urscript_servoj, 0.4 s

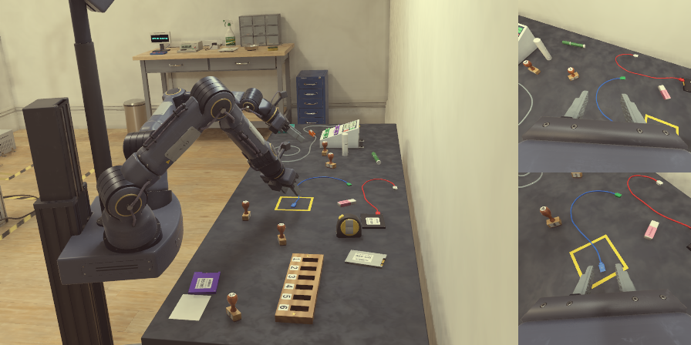R joints -23 55 8 95 111 -5 38, 534 137 69, 42 51 -75, 78 -63 0, 39. L joints 72 57 89 99 77 -52 38, 597 396 180, 74 4 -67, 6 -100 0, 60. Torso joints 482. Base. Camera 374 -1546 733, 3 94 -33, 100 -5 -6
servoj([-0.4100, 0.9541, 0.1324, 1.6588, 1.9331, -0.0952, 0.6715]) # right
rq_move(163) # right
servoj([1.2579, 0.9952, 1.5569, 1.7264, 1.3481, -0.9039, 0.6559]) # left
rq_move(116) # left
set_torso([0.482])
set_base([0.000, 0.000, 0.0000])

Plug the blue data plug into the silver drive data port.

servoj([-0.1723, 1.1405, 0.5147, 1.4780, 2.0225, -0.4261, 0.2344]) # right
rq_move(182) # right
servoj([1.2592, 0.9952, 1.5574, 1.7269, 1.3482, -0.9034, 0.6557]) # left
set_base([0.000, 0.000, 0.0002])
